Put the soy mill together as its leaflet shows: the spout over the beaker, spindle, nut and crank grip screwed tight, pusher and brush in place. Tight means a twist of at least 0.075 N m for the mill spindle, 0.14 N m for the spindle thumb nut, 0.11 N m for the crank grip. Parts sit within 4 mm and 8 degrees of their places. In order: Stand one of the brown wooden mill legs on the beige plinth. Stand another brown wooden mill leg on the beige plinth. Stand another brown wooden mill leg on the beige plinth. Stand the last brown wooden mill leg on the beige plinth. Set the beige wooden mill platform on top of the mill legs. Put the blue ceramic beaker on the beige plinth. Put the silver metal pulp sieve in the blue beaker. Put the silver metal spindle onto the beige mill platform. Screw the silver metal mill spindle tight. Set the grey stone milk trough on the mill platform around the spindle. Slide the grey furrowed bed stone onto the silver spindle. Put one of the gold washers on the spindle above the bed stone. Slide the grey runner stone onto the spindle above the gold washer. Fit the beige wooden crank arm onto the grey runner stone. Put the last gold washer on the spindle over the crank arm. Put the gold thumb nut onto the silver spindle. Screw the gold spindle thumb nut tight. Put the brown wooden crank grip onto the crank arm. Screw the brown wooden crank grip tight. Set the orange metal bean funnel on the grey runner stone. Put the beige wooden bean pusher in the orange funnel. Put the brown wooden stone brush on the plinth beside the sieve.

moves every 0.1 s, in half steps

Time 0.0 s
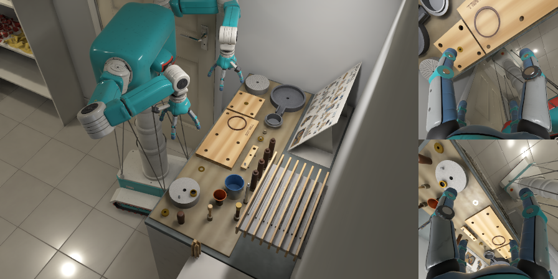C549 R475756489499600500527500596126t500427623i572500623m500572623r428500623e414715453 L521765566499600500473500404126t500573623i573500623m500427623r427500623e523718638

R497498501 L497498501
R497492501 L497492501
R499480502e504492498 L499482502e500484500
R499466502e505480496 L500466500e499468502
R497456501e504470498 L500454500e498458499
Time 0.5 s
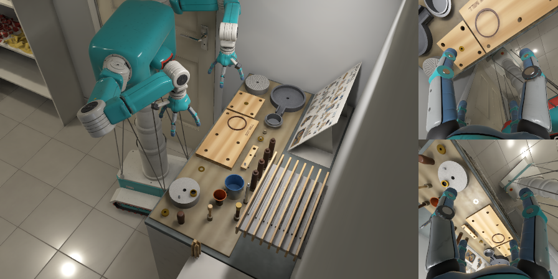C549 R475751489499600500527500596126t500427623i572500623m500572623r428500623e414712453 L521760566499600500473500404126t500573623i573500623m500427623r427500623e523715638

R497446501e507468497 L497446501e497456501
R500446500e507466497 L497444501e497454501
R500454500e504466498 L499454502e497456501
R497460501e503468499 L499460502e500462500
R497456501e503466499 L497458501e500460500
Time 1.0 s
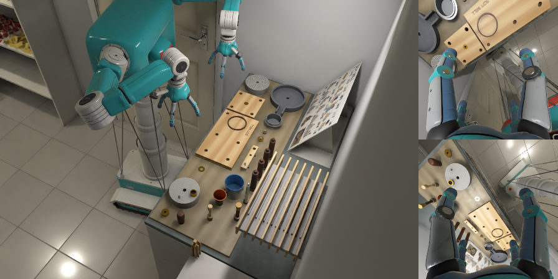C549 R475738489499600500527500596126t500427623i572500623m500572623r428500623e415703452 L521747566499600500473500404126t500573623i573500623m500427623r427500623e523702638

R499456502e503464499 L497456501e498458499
R499460502e503468499 L497460501e500462500
R497464501e504470498 L500464500e500466500
R498472499e499470497 L500470500e502468501
R499484502e501484498 L497484501
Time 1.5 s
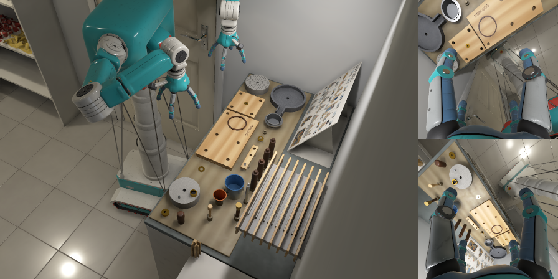C549 R475729489499600500527500596126t500427623i572500623m500572623r428500623e416694452 L521737566499600500474500404126t500573623i573500623m500427623r427500623e523692638

hold
hold
R498496499
hold
hold
B493500500
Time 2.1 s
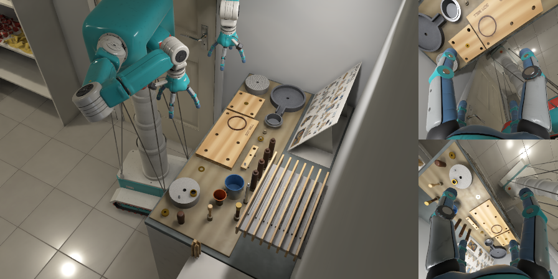C549 R475729489499600500527500596126t500427623i572500623m500572623r428500623e416694452 L521738566499600500473500404126t500573623i573500623m500427623r427500623e523692638

B479500500
B465500500
B456500500
B452500500
B454500500
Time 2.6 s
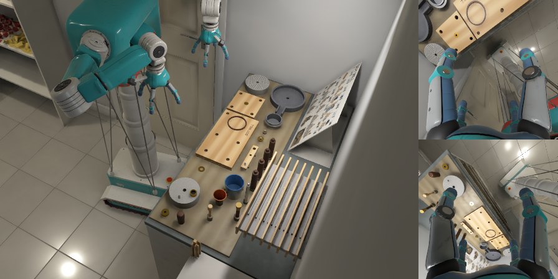C549 R455728495499600500527500596126t500427623i572500623m500572623r428500623e397694457 L501737572500600500473500404126t500573623i573500623m500427623r427500623e504691643

B463500500
B477500500
B490500498
B494500491
B491500480
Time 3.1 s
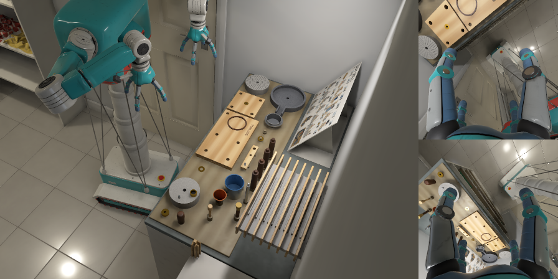C549 R445729497499600500528500596126t500427623i572500623m500572623r428500623e385694460 L492738574499600500473500404126t500573623i573500623m500427623r427500623e493691646

B487500468
L486492503 B483499458
R492496502 B480498448
L502500497 B476497436
B473498424
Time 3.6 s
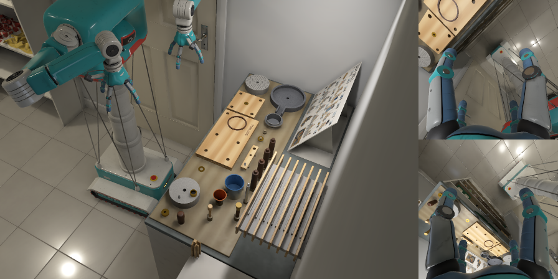C549 R420729496499600500541500591126t500427623i572500623m500572623r428500623e356694468 L477738565499600500460500408126t500573623i573500623m500427623r427500623e488692636

R494496501 B471497412
L493494503 B469495405
B467494399
L501498498 B466493394
B468491395
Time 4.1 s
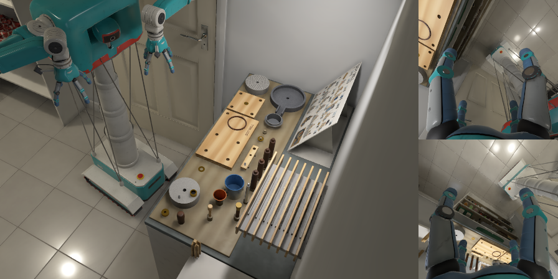C549 R376729501499600501563500578126t500427623i572500623m500572623r428500623e307693491 L448738554499600500438500422126t500573623i573500623m500427623r427500623e478691619

B469489399
B471488402
B474486406
R500498500 B478485414
B483483423
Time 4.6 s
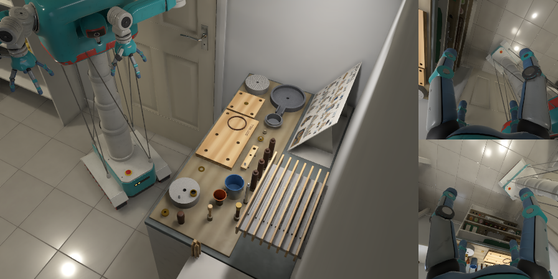C549 R337728516500600501580500561126t500427623i572500623m500572623r428500623e268693522 L420737550499600500421500439126t500573623i573500623m500427623r427500623e465691606

B487482431
B491481441
B496480453
R500498500 B502479470
R504498498 L503498499 B509477483
